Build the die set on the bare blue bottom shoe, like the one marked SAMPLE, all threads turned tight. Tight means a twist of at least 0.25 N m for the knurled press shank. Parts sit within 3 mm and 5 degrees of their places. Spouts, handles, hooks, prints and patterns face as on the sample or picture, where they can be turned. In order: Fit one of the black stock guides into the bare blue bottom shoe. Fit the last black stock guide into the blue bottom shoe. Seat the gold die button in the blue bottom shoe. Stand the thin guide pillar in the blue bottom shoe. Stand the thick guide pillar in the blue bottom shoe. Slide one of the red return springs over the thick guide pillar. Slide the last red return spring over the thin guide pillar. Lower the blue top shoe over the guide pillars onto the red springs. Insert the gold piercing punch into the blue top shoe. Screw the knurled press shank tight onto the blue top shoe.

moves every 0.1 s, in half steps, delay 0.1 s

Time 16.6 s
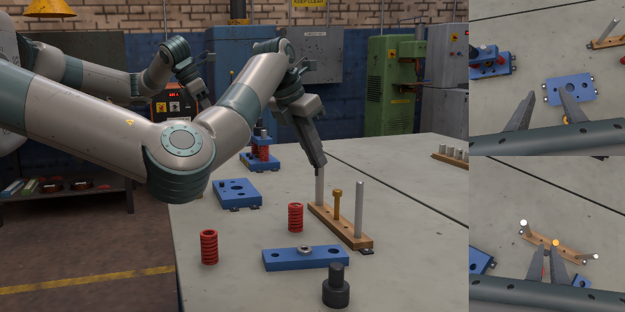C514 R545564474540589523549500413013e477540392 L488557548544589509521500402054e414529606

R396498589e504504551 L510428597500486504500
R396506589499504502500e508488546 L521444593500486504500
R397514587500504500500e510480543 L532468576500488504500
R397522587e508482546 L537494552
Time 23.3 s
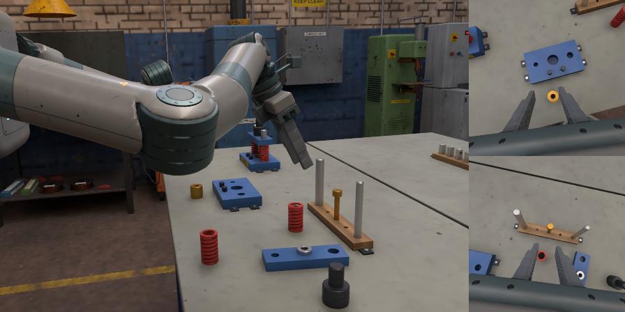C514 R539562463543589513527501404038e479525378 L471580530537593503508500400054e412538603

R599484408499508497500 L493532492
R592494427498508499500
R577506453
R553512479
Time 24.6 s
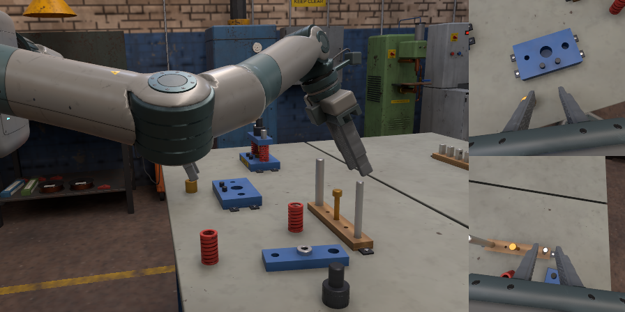C514 R562561445544589510522500402038e479521374 L469587528536593502505500400054e411541602

hold
hold
L492486516500496500500
L485476535500492500500
L475472559500486500500
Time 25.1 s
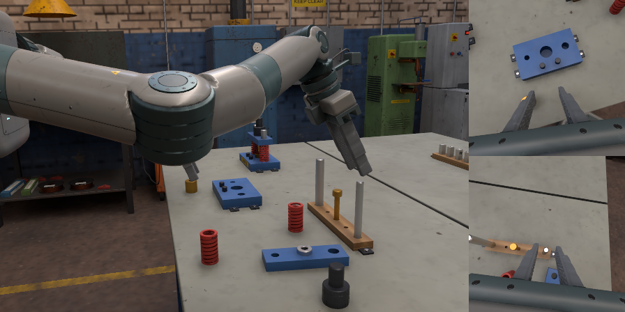C514 R562561445544589510522500402038e479521374 L469587528536593502505500400054e411541603

L469482572500484500500
L472504562500486500500
L481522542500488500500
L491522518
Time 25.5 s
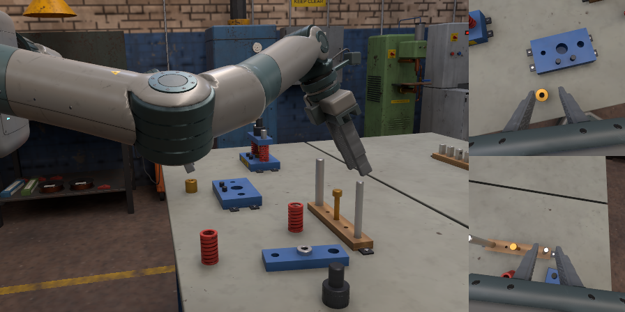C514 R562561445544589510522500402038e479521374 L465584539536593505514500401054e403538609

L496514507
hold
L498500499
hold
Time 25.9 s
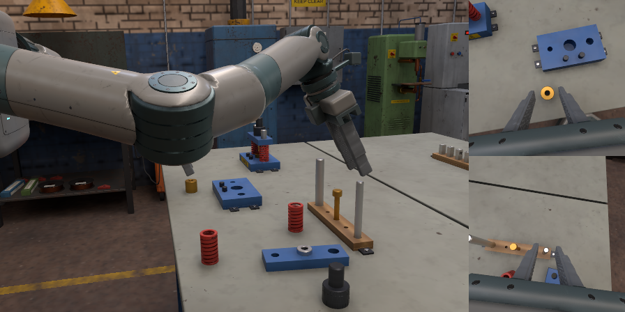C514 R562561445544589510522500402038e479521375 L464587541536593506517500401054e400539611

hold
L507516499
L513536500
L513548502
L506544501
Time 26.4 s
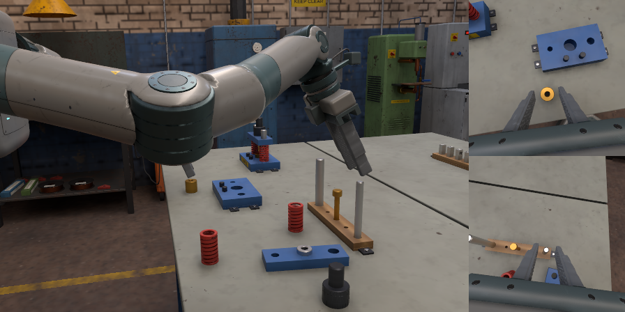C514 R562561445544589510522500402038e479521375 L465590541535593506517500401054e400540610

L502526501
L498512499
hold
hold
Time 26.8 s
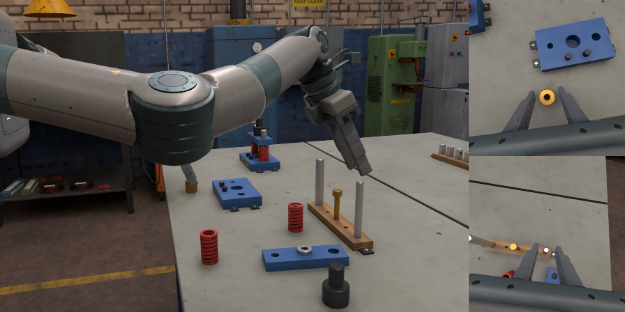C514 R562561445544589510522500402038e479521375 L466596542535593506517500401054e398543609

hold
L498498499501500498460
L498498499501500498460
L498498499500500500460
hold
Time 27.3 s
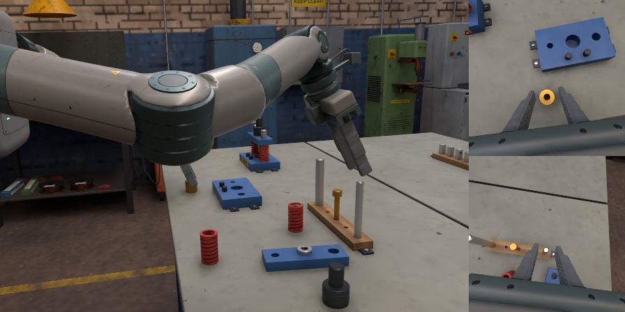C514 R562561445544589510522500402038e479521375 L466596542536593506517500401054e398543609

hold
hold
L498498499500500500490
L498498499500500500490
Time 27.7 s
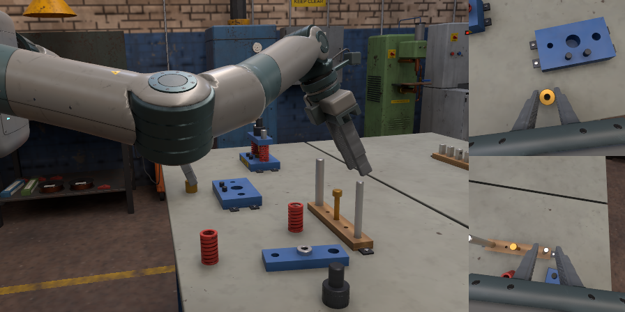C514 R562561445544589510522500402038e479521375 L466596542536593506517500401035e398543609

L498494499500500500490
L501478498
L509456495501502498500
L533434483501506498500e546468489
L559424471500508500500
L585428459500510500500
